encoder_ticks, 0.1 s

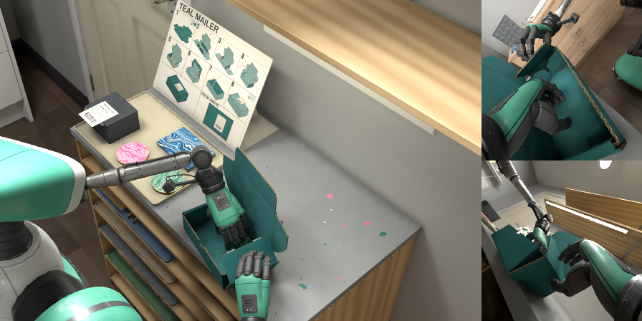R joints -6 13 -4 98 127 -44 -128, 486 -97 893, 76 54 -36, 10 45 89, 44, tips 15 17 124, 21 76 125, 4 76 125, -12 77 121, -27 79 109. L joints 49 19 -41 70 74 -81 -76, 523 51 838, 9 -3 -100, 21 98 -1, 36, tips 15 -21 124, 21 -73 125, 4 -72 125, -13 -73 121, -27 -75 109. Torso joints 285. Base. Camera -104 -717 2083, 47 53 -70, 75 -66 1
1985,2201,2001,3168,3495,1551,596,44,15,17,124,21,76,125,4,76,125,-12,77,121,-27,79,109,2601,2264,1577,2850,2894,1125,1189,36,15,-21,124,21,-73,125,4,-72,125,-13,-73,121,-27,-75,109,285,0,0,2048

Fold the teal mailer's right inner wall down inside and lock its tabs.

2011,2265,1948,3206,3412,1624,690,44,15,18,124,21,75,126,4,77,125,-13,76,121,-27,78,109,2600,2263,1578,2846,2894,1127,1186,38,17,-20,124,21,-72,125,4,-72,125,-13,-72,121,-27,-75,109,286,0,0,2048
